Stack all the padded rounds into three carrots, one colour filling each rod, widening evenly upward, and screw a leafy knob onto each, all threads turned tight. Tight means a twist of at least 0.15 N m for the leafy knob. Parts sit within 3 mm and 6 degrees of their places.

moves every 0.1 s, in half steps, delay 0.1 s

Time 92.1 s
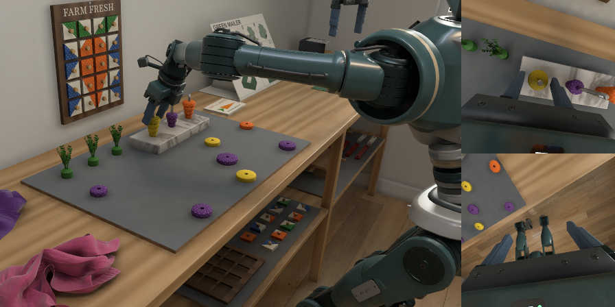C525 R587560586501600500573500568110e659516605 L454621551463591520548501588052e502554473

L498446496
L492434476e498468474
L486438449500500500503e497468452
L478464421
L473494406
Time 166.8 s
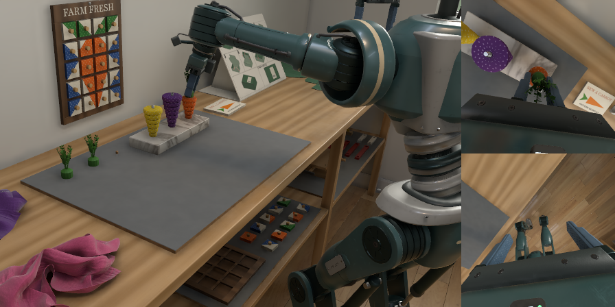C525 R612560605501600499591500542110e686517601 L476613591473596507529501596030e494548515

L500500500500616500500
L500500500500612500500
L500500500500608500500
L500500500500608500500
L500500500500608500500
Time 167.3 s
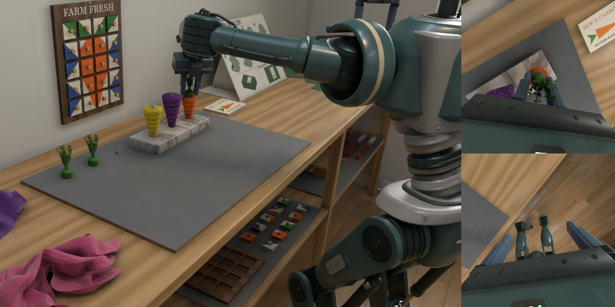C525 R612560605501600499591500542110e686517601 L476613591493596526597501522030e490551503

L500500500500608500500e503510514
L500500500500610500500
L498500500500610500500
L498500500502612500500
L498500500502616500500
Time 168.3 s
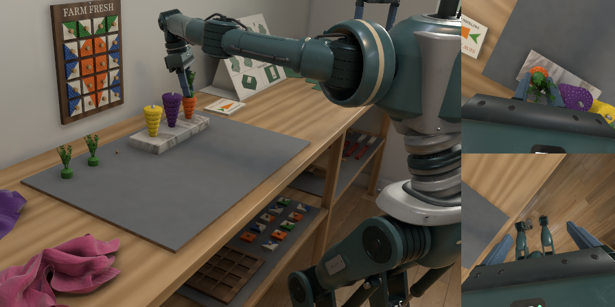C525 R612560605501600499591500542110e686517601 L476613591526596491469500405030e500557529

L498500500502570500500
hold
hold
hold
L498500500502500500510
hold
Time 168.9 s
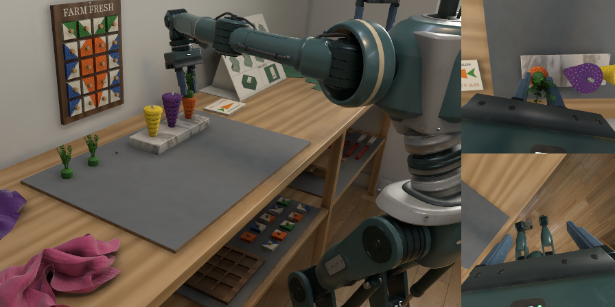C525 R612560605501600499591500542110e685517601 L477613591520596482433500426030e506557538

hold
hold
L500500500500492500500
L500500500500454500500
L500500500500412500500e469494456
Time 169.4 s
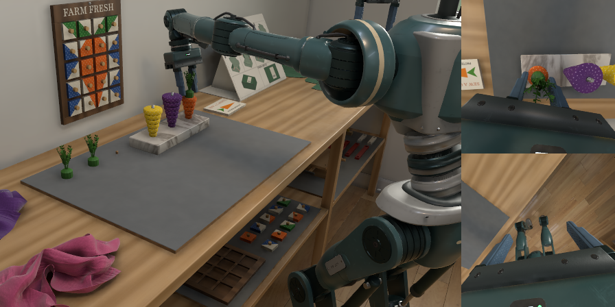C525 R612560605501600499591500542110e686517601 L476613591520596483434500425040e505557537

L500500498500392498500
L500500500500388498500
L500500500500388498500
L500500500500388500500
L500500500500388500500e475486424
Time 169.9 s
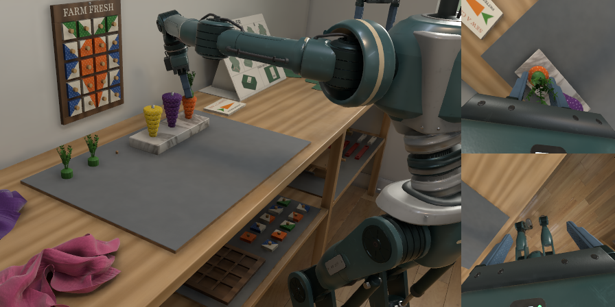C525 R612560605501600499591500542110e686517601 L476613591526596506521500402040e495556521

L500500500500388498500
L502498500500390498500
L500500500500392500500
L500500500500392500500
L500500500500392498500
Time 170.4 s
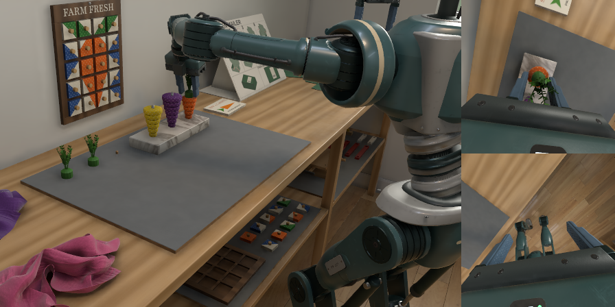C525 R612560605501600499591500542110e686517601 L476613591507596525595501467040e490553505

L500500500500392498500e502480500
L500500500500392500500
L502498500500392500500
L502500500500388498500
L500502500500388498500
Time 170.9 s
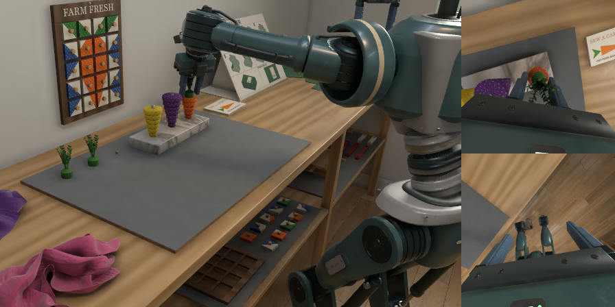C525 R612560605501600499591500542110e686517601 L476613591482596520578501562040e491549506

L498502500500388500500e518488553
L500500500500388500500
L500498500500386500500
L500500500500386500500
L500502500500388500500
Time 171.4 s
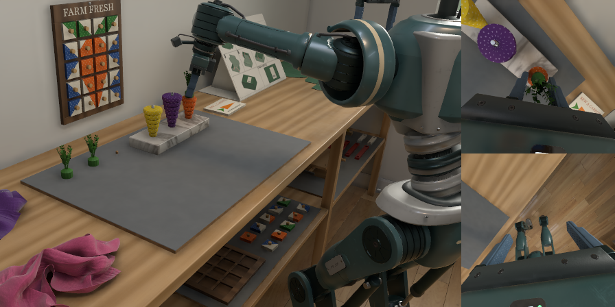C525 R612560605501600500591500542110e686517601 L476613591473596495486501599040e496547520

L502500500500388500500
L502500500500390500460
L500500502500422500500
L500502500500466500500
L500500500
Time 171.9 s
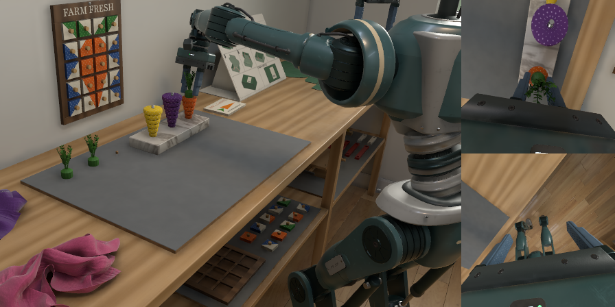C525 R612560605501600500591500542110e686517601 L476613591488596475411501546027e502551533

L500500500500502500500
L500500500500534500500
L498500500500578500500e484478467
L498500500500604500500
L498500500502610500500
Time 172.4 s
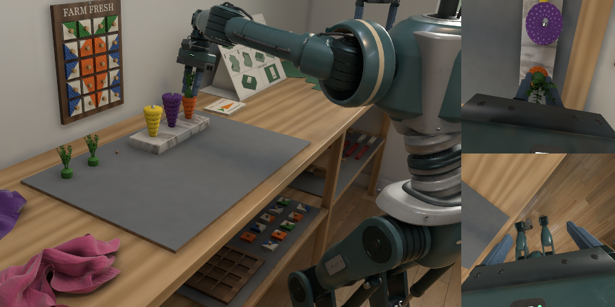C525 R612560605501600499591500542110e686517601 L476613591483596479425501566026e501549530

L498500500502612500500
L500500500502612500500
L498500500502610500500
L500500500502610500500
L498500500502612500500
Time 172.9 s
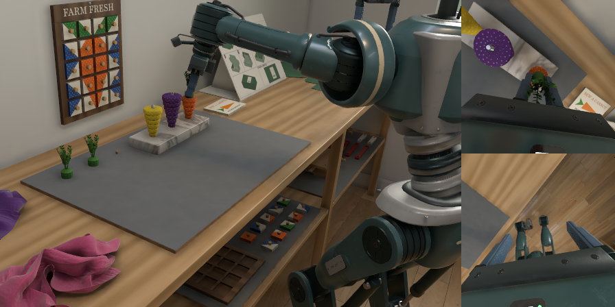C525 R612560605501600499591500542110e686517601 L476613591473596503517501598026e494547515

L500500500502610500500e486504451
L498500500502608500500
L498500500500606500500
L498500498500606500500
L498500498500606500500
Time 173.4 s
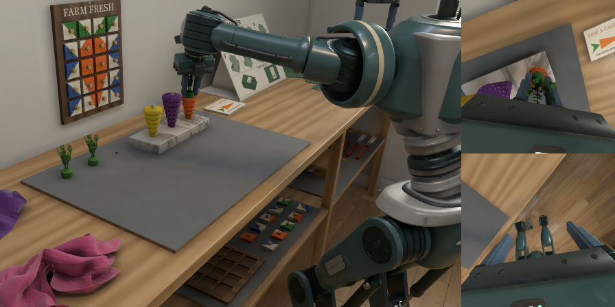C525 R612560605501600499591500542110e685517601 L476613591489596524593501537026e491550504

L498500500500606500500
L498500500500606500500
L498500500500606500500
L498500500500608500500e514506551
L498500500500612502500
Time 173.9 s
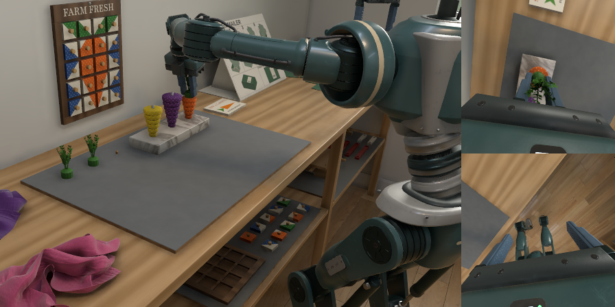C525 R612560605501600499591500542110e685517601 L476613591515596522582500443026e491554508

L498500500500612502500
L500500500500594500500
L502500500502552500500
hold
L502500500500504502500
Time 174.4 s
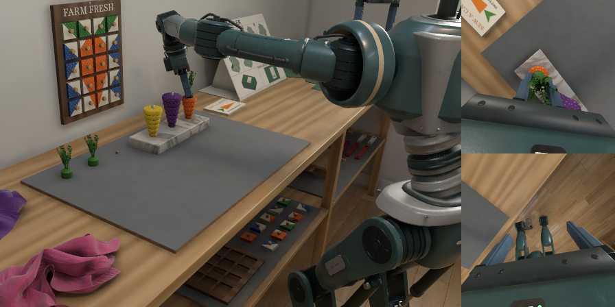C525 R612560605501600499591500542110e685517601 L476613591527596504515500401026e496556522

hold
L502500500500504502526
hold
hold
hold
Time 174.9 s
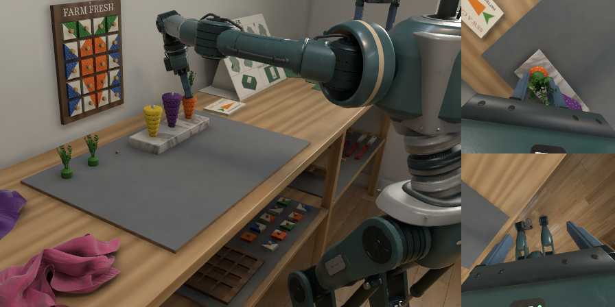C525 R612560605501600499591500542110e685517601 L476613591527596504513500401038e496556522

hold
hold
L490488499500496500500
L474466494500488500500
L455448481500472500500
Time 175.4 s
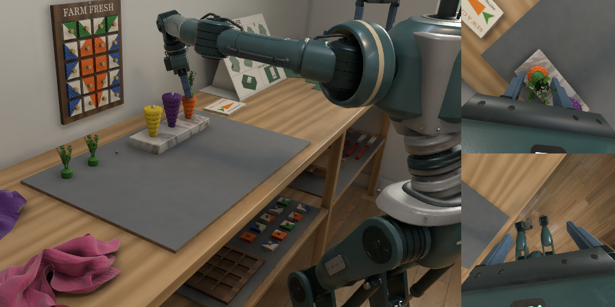C525 R612560605501600499591500542110e686517601 L475612591527596504514500401052e496556522

L433442459500448500500
L421450435500428500500
L420468417500422498500
L423484407500420498500
L427496403500420500500
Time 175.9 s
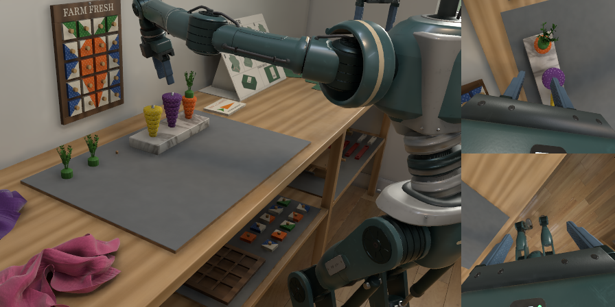C525 R612560605501600499591500542110e686517601 L458600577522596517560500420052e491551509

L431506401500420500500e489500399
L431512397500420498500
L434516394500420498500
L437522396500420500500
L438526394500418500500
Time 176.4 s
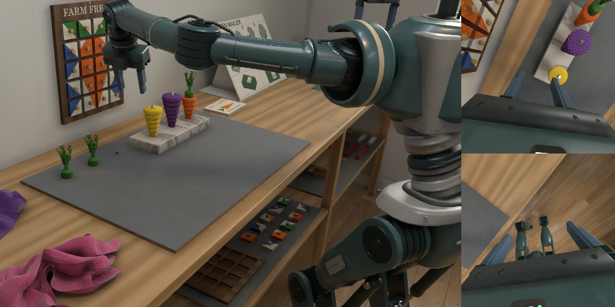C525 R612560605501600499591500542110e686517601 L439601550505596527598500482052e489552482

L438526392500418500500
L440530392500418500500
L440532392500418500500
L442534392500416500500
L444536390500416500500
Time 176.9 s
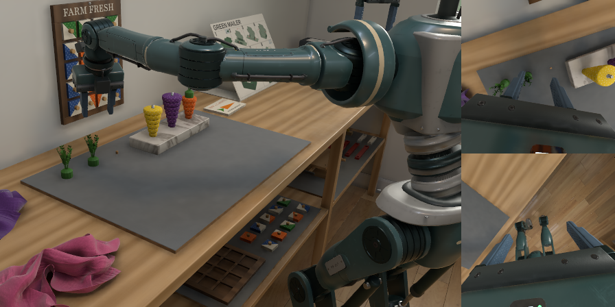C525 R612560605501600499591500542110e686517601 L423609521485596523583500555052e493557465

L451534403500428500500
L463528424500448500500
L477518456500472500500
L491508481
hold
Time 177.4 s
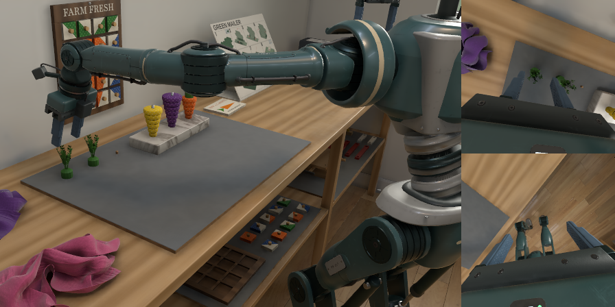C525 R612560605501600499591500542110e686517601 L412617498475596512541500591052e494559461

hold
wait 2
L500500502
L500502502
hold
hold
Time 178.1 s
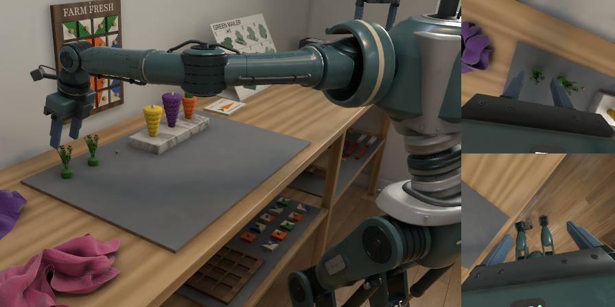C525 R612560605501600499591500542110e686517601 L412617498475596511540500592052e494559461

hold
L502530500498498498500
L502564500498498498494
L500586500
L500590500500500500495
L500568500
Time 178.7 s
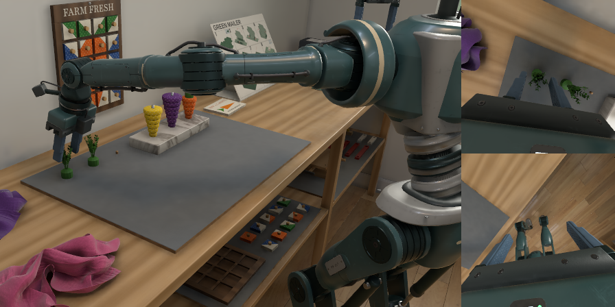C525 R612560605501600499591500542110e686517601 L412629498475596510539500592046e493560464

L500538498500500500460
L500516498500500500460
L500504500500500500466
hold
L500496502
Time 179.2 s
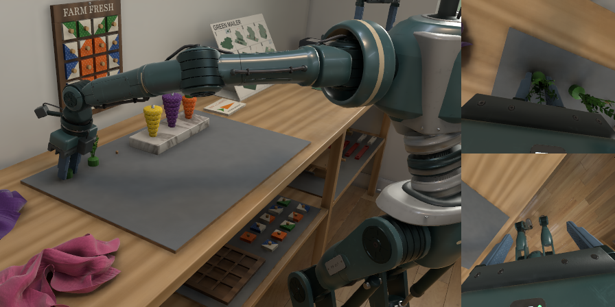C525 R612560605501600499591500542110e686517601 L412639498475596510539501592027e492561467

L502470502500498500500
L504440504500488500500
L513416517500462500500
L522404533500436500500
L534410550500424500500
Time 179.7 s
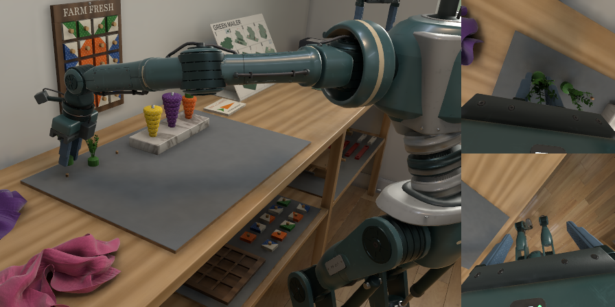C525 R612560605501600499591500542110e685517601 L413628500474596507527500596026e493559463

L545426567500422498500
Re502500500 L554444580500422498500e485480547
L560456588500420498500
L563464592500420500500
L567478594500420498500
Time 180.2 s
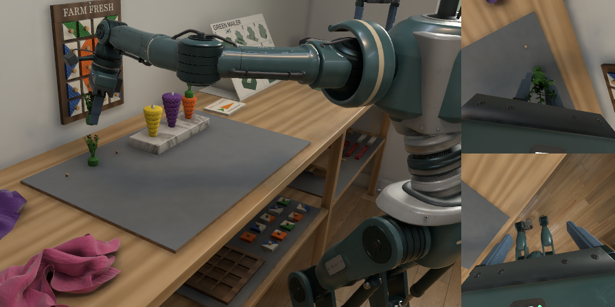C525 R612560605501600499591500542110e685517601 L425609518476596488457500590026e491555470

L567486596500420498500
L567490596500418498500
L567494598500418500500
L565498596500422500500
L554502576502442500500
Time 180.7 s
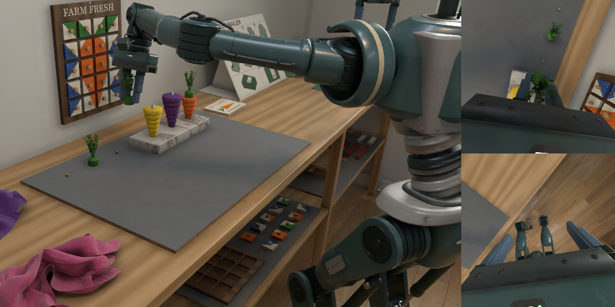C525 R612560605501600500591500542110e685517601 L443604544490596475407500537026e489551495

L536502552502464500500
L518502525502482500500
hold
L500500500
hold
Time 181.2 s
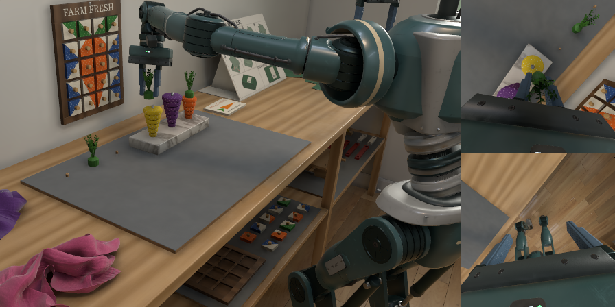C525 R612560605501600500591500542110e686517601 L452605556498596473400500507026e491551506

hold
hold
L513504483e494496474
L526510468e490498451
L520512475e493500462
L507514489
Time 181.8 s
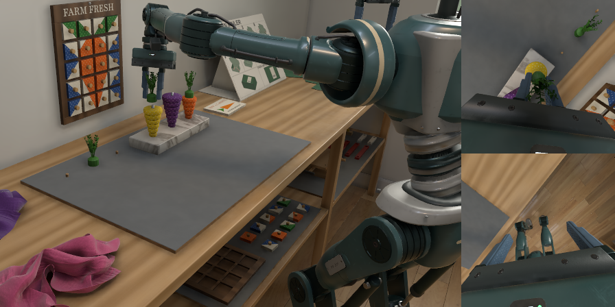C525 R612560605501600499591500542110e686517601 L455606552498596474400500507026e490551501

L500518500
L500520500498508500500
L500514500500548500500
L500514500500594500500
L500508500500616498500
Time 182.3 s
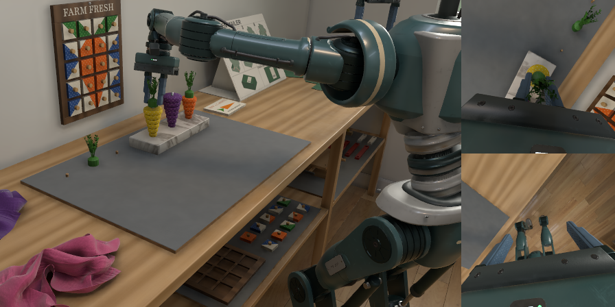C525 R612560605501600499591500542110e686517601 L455609551491596474405500531026e489552498

L500504500502620498500
L500504500502620498500
L500504500500618498500
L500504500500620498500e506504437
L500504500500620498500
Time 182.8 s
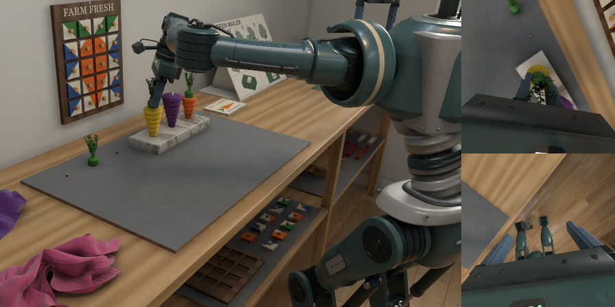C525 R612560605501600499591500542110e686517601 L455609551473596495483500599026e489554483

L498504500500620498500
L498504500500618500500
L498504500500616500500
L498504502500612500500
L498504502500610500500
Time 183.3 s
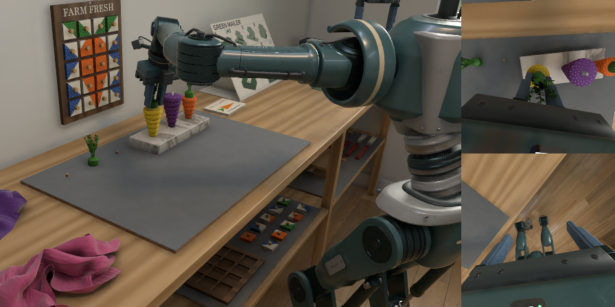C525 R612560605501600499591500542110e686517601 L455610551484596521579500561026e491556470

L498504502500610500500
L498504502500610502500
L498504502500612502500e495492536
L498504502500614502500
L498504502500618502500
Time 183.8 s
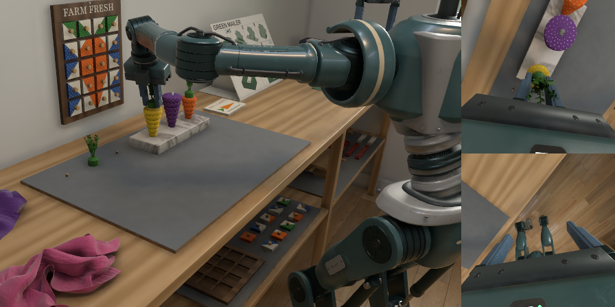C525 R612560605501600500591500542110e686517601 L455610551510596525593500464026e490556473

L500504504500620502500
L500504504500620502500e497492572
L500504504502620502500
L500504504502620502500
L500504502502620502500
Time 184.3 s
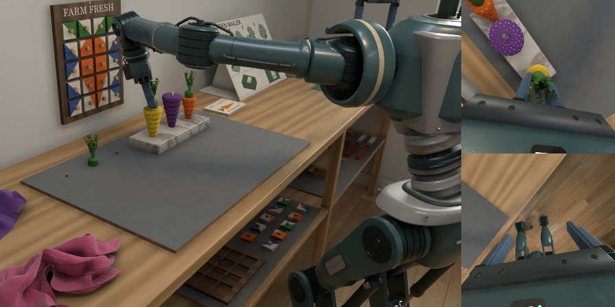C525 R612560605501600500591500542110e685517601 L455610551527596502510499400026e489554491

L500504502502620502500
L500504502502592502500
L500504502502546500500
L500504502502514500500
hold
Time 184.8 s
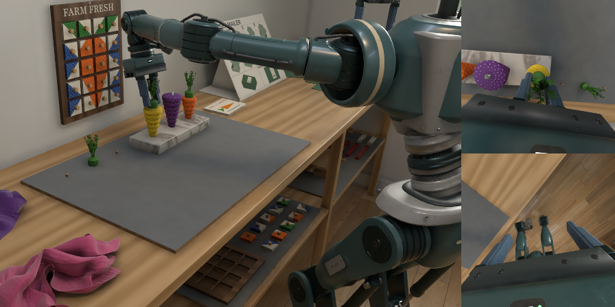C525 R612560605501600500591500542110e686517601 L455609551522596483439499421026e490554502

hold
L500504502502500500513
hold
hold
hold
